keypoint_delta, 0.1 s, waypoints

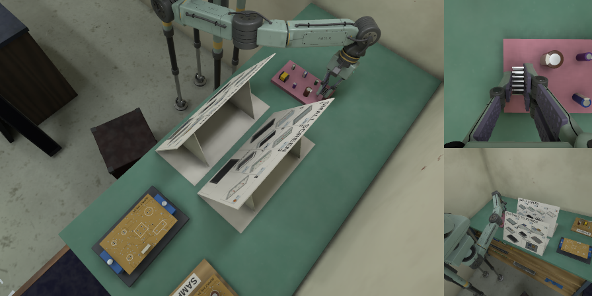R 410 871 604, -20 95 -23, -75 0 66, 15. Base. Camera 925, 3 92 39, 100 -3 0

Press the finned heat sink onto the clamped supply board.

R470440530489500510511500490
